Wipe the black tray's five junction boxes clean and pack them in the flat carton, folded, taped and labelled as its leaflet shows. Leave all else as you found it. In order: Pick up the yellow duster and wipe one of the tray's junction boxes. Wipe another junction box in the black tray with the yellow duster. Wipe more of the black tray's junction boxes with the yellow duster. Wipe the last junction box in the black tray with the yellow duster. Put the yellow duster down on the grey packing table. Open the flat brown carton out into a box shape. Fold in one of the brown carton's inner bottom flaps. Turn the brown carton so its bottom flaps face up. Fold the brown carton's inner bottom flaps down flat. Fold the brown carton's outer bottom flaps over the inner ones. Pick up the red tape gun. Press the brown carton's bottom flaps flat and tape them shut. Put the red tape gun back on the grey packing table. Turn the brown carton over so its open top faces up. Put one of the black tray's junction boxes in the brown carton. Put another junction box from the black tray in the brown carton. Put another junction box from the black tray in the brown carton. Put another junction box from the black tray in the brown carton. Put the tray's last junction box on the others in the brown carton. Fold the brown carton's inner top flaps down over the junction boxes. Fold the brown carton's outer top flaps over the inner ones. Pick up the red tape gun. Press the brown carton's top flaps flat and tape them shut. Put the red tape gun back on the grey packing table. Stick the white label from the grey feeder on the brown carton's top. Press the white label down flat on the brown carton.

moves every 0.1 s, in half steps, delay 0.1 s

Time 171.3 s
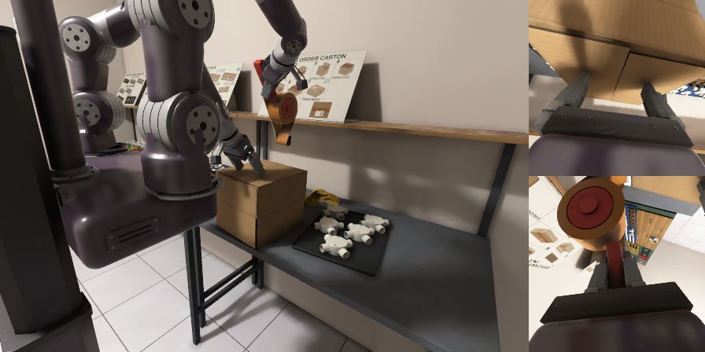C517 R500495466474557578444558440026e477435369 L487558447540581543427500569093e428452417

R556560560483500515500
R559560563480502518500
R553556557479502522500
R546552552478502524500
R544548547476502523500
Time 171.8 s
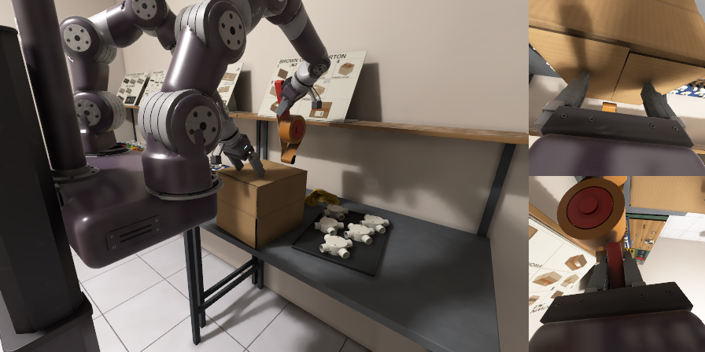C517 R514511481462566565436533430026e494449390 L487558447540581543427500569093e428452416

R538542540477502521500
R523524524489502513500
R507506509
hold
hold
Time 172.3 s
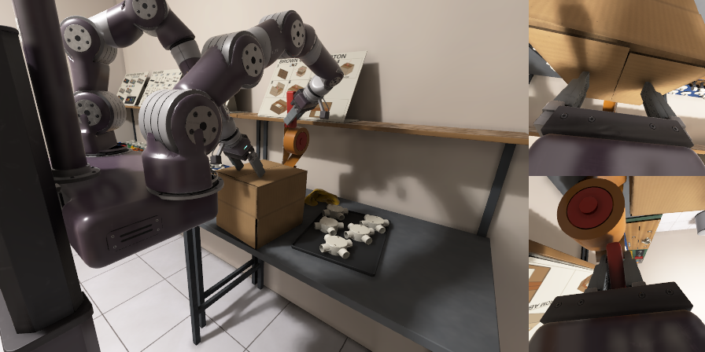C517 R520519488454568557433515428026e505466403 L487558447540581542427500569093e428452416

hold
hold
R498506506494500504500
R493512506491500507500
R488508498499500502500
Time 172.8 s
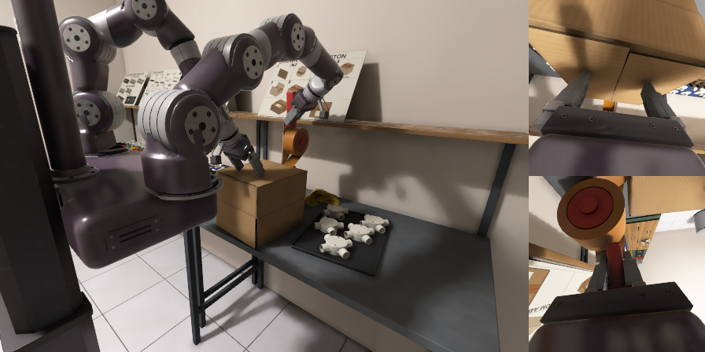C517 R520521488453570554432511427026e506467404 L487558447540581543427500569093e428452416

R483498487509500493500
R480494479504500495500
R482496480495500502500
R488498487492498505500
R491498490
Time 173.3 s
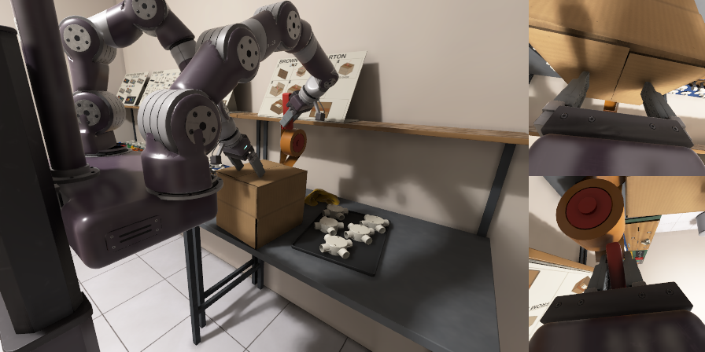C517 R517521486455569557432515428027e503462401 L487558447540581542427500569093e428452416

hold
hold
hold
R494486493 L496510499
R492474493496496505500
R489464489499496502500
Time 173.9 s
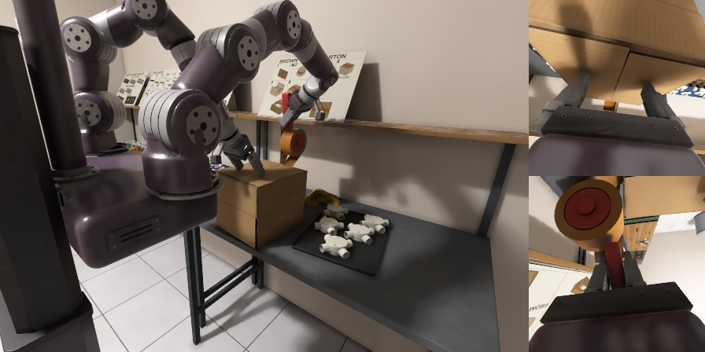C517 R517520486454569556433514428027e503462401 L487558447540581542427500569093e428452416

R485460483502498501500
R480460479503498497500
R475466475506498496500
R469476469509498493500
R466488466511500489500
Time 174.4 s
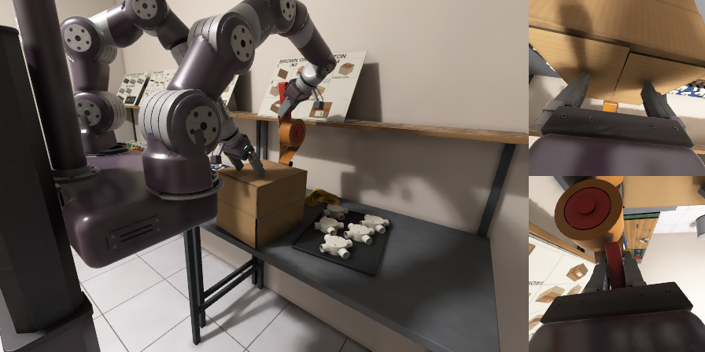C517 R513511482457568559434522428027e498454395 L487558447540581542427500569093e428452416

R464502460511500487500
R466512461511498487500
R478512474505498491500
hold
R498508499
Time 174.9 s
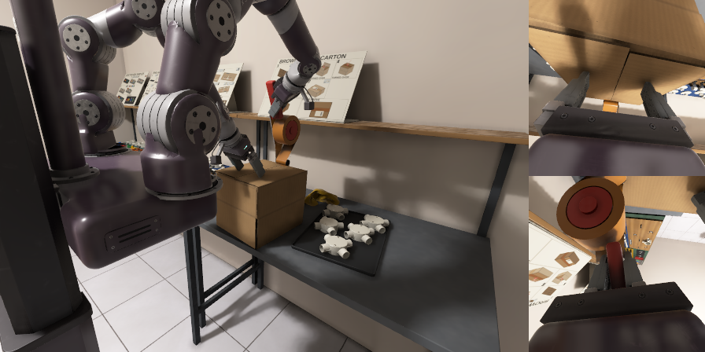C517 R506511473465564568438539432026e489444384 L487558447540581543427500569093e429452417

hold
hold
R481508482501500498500
R465510463504500495500
R450510446507500494500
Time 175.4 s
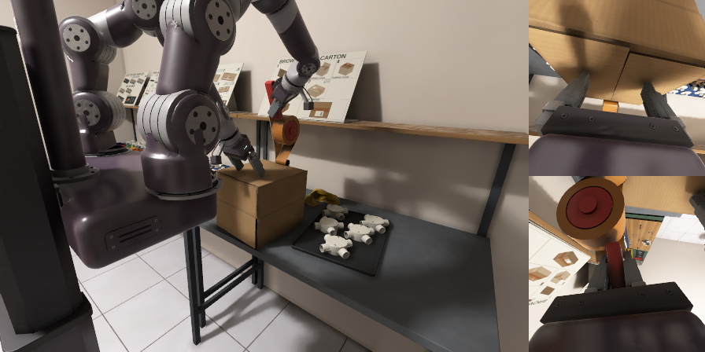C517 R505511472466564569439541432026e488443383 L487558447540581543427500569093e428452416

R443512442507498492500
R442514439507498492500
R444514444507498494500 L496506500
R456512458501498496500 L496496500
R470508471498498499500e484492485 L490484505
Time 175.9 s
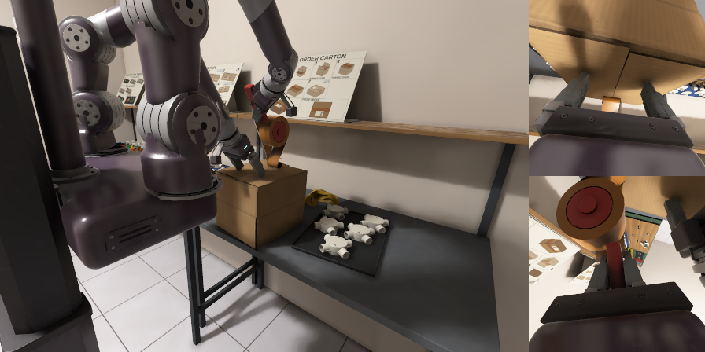C517 R491513457473558577443555439026e476438368 L487558447540581543427500569093e428452417

R482506487e498492499 L478474519
L460474536
R496506500 L441482552
L431492563
L427504566e451504522
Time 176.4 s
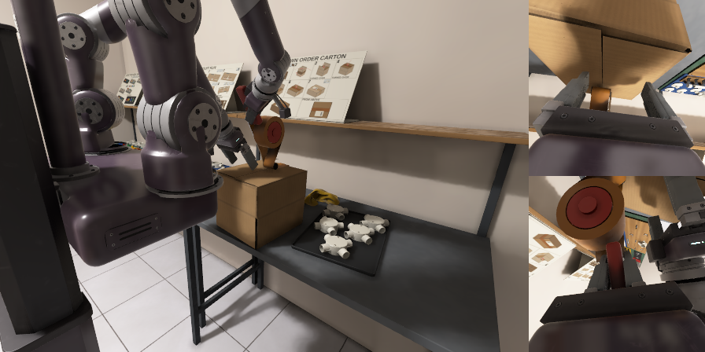C517 R487514453474558577445557439026e473436365 L479553454540582542428500569094e420447419

L431514561e468506522
L451522543e486510520
Re508496514 L474524524
L488522510
L497516503
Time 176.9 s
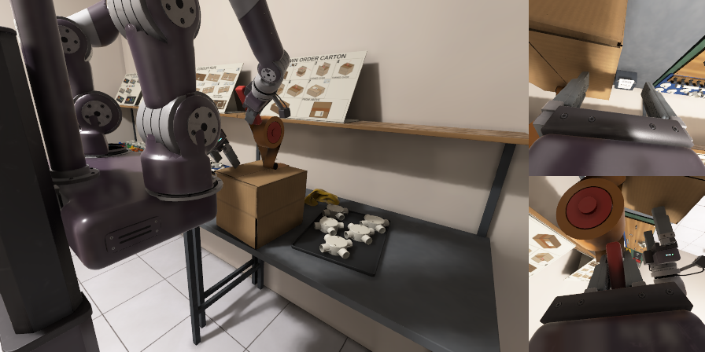C517 R487514453474558577445557439026e473436365 L465557467540582541428500569094e412450424

L498510499
hold
L497510501
hold
R499504502
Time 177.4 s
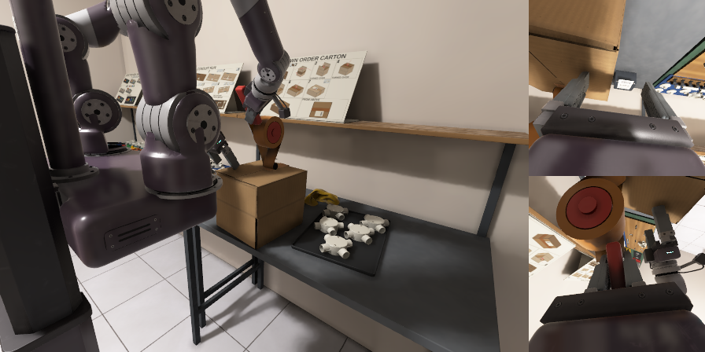C517 R487514453474558577445557439026e473436365 L465558467541581542427501569094e412451424

L499510502
R501504503 L502510501 B499501500
R504504501 L504510501 B499502500
R506504502 L504508501 B499502500
R507504503 L506510502 B498503500
R510504502 L510508502 B497504500
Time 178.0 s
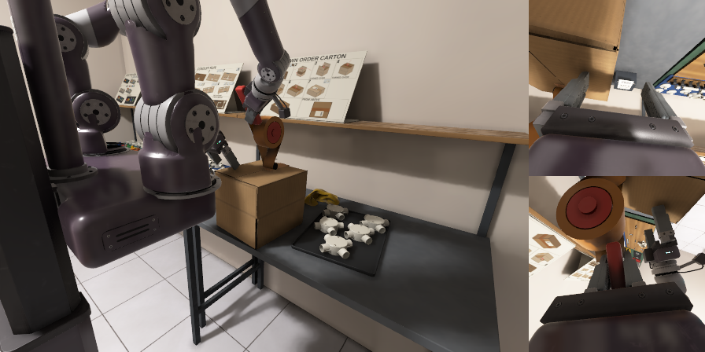C517 R487514453474558577445557439026e473436366 L465558467541581541427501569094e412451425

R510506502 L510508502 B497505500
R512504502 L512508502 B496505500
R514504503 L515510501 B496506500
R516504502 L515510501 B495506500
R518504503 L516508502 B495507500
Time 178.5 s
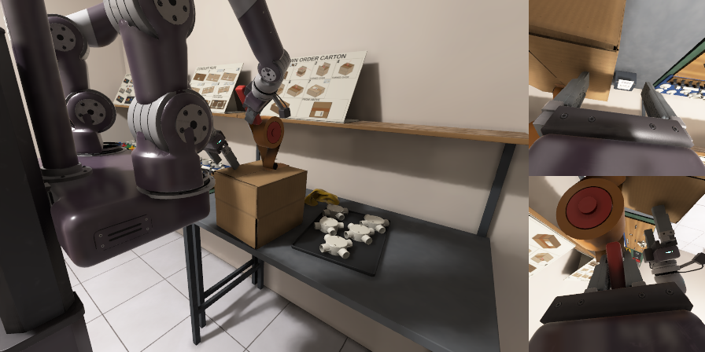C517 R487514453474558577445557439026e471436367 L465558467540581541427501569094e412451426

R519504501 L519508501 B494508500
R521506502 L519508501 B494508500
R521506502 L521508502 B494508500
R523504502 L523508500 B494509500
R525504501 L525508501 B493510500
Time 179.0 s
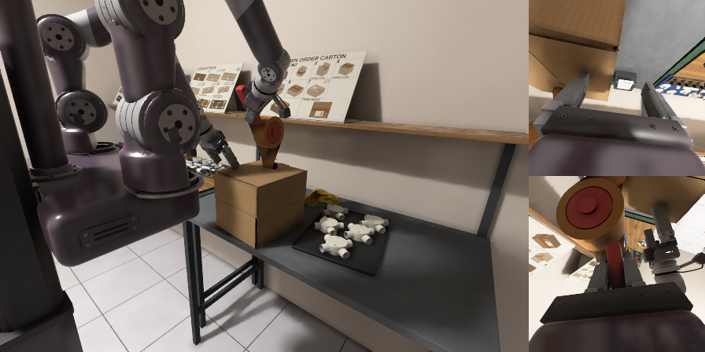C517 R487514453474558577445557439026e469437368 L465558467540582542427501569094e411451427

R527506502 L525508501 B492511500
R527506502 L527508502 B492511500
R527504502 L527508502 B492511500
R529504503 L530508501 B492512500
R532504501 L530508501 B491512500
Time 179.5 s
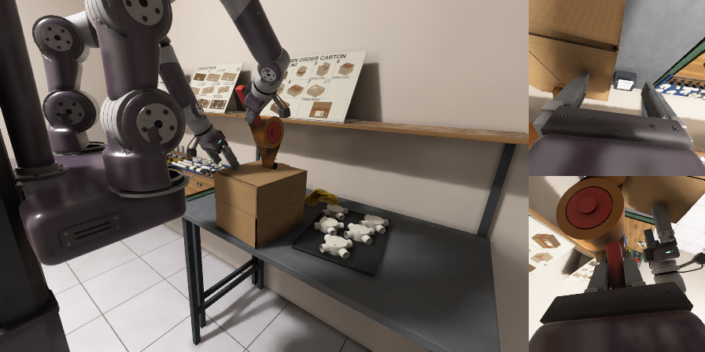C517 R487514453474558577445556438026e465438370 L465558467540582541427501569094e410451428

R532506501 L530508501 B491512500
R532506500 L532508501 B491513500
R534506500 L534508500 B491513500
R533506502 L533508502 B490513500
R535506503 L533508502 B490514500
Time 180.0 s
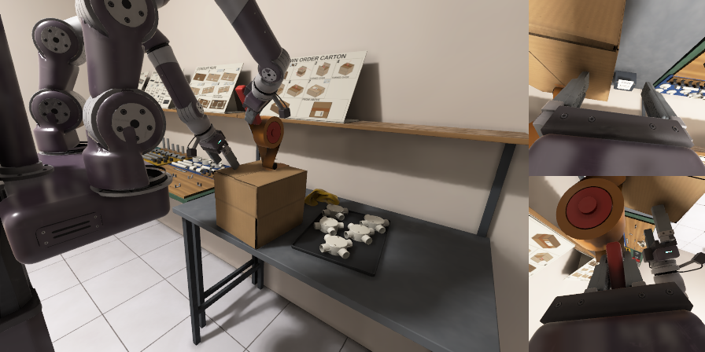C517 R487514453474558577445556438026e462439372 L465558467540582541427501569094e408452429

R536506501 L534508500 B490514500
R535506503 L534508500 B490514500
R536506501 L536508501 B490514500
R536506501 L536508501 B490514500
R536506501 L536508501 B490514500
